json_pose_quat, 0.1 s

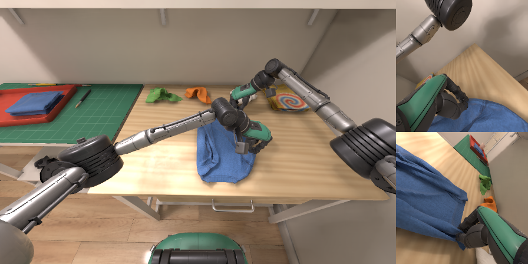R 658 -186 46, 7 -9 -99, 22 97 -7, 0, tips 15 37 125, 21 52 126, 4 50 125, -13 47 122, -28 49 109. L 429 -202 56, 2 -16 -99, -8 98 -16, 0, tips 15 -37 124, 22 -47 125, 8 -49 126, -13 -47 122, -28 -49 109. Base. Head 0 38. Camera 168 0 453, 66 0 -75, 0 -100 0
{"right": {"position": [0.658, -0.186, 0.046], "rotation": [0.040, 0.112, 0.992, -0.040], "gripper": 0.000, "thumb": [0.015, 0.037, 0.125], "index": [0.021, 0.052, 0.126], "middle": [0.004, 0.050, 0.125], "ring": [-0.013, 0.047, 0.122], "little": [-0.028, 0.049, 0.109]}, "left": {"position": [0.429, -0.202, 0.056], "rotation": [0.008, -0.043, 0.996, -0.082], "gripper": 0.000, "thumb": [0.015, -0.037, 0.124], "index": [0.022, -0.047, 0.125], "middle": [0.008, -0.049, 0.126], "ring": [-0.013, -0.047, 0.122], "little": [-0.028, -0.049, 0.109]}, "base": [0.000, 0.000, 0.000], "head": [0.001, 0.662]}

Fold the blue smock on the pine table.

{"right": {"position": [0.656, -0.174, 0.052], "rotation": [0.051, 0.115, 0.990, -0.059], "thumb": [0.019, 0.073, 0.109], "index": [0.019, 0.031, 0.117], "middle": [0.005, 0.042, 0.121]}, "left": {"position": [0.428, -0.185, 0.064], "rotation": [0.005, -0.039, 0.992, -0.121], "thumb": [0.019, -0.066, 0.110], "index": [0.019, -0.031, 0.117], "middle": [0.005, -0.038, 0.121], "little": [-0.027, -0.049, 0.109]}}
